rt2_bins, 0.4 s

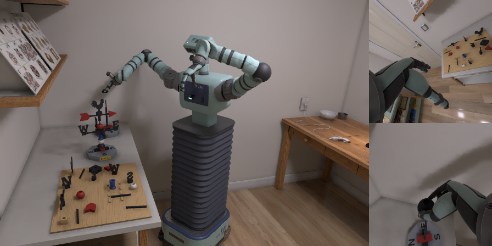R 300 -618 320, 47 -44 -76, -67 -74 1, 23, tips 14 14 104, 12 61 105, 5 38 56. L 421 199 502, 0 0 -100, -100 0 0, 81, tips 13 10 103, 18 -89 104, 3 -90 105. Base. Camera 1469 1008 807, -74 -58 -34, -63 78 4

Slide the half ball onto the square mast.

0 129 129 95 128 128 128 231 128 129 128 128 127 127 128 128 127 128 128 128 128 128 128 0 128 128 128 128 128 128 128 128 128 128 128 128
